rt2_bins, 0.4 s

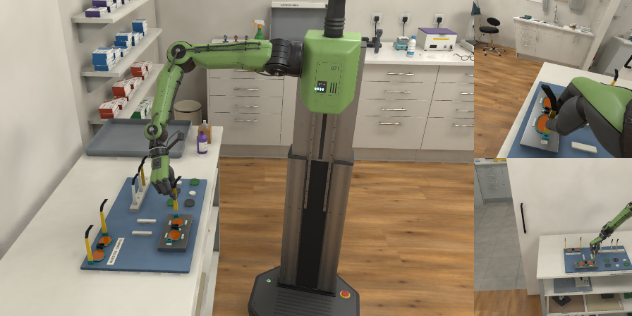R 377 -455 125, -1 38 -92, 100 6 1, 0, tips 15 39 124, 16 54 125, 6 44 63, -10 42 56. Base. Camera 1526 35 915, -86 -21 -46, -24 97 1

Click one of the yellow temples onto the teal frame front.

0 128 128 119 128 128 128 255 128 128 128 128 128 128 128 128 128 128 128 128 128 128 128
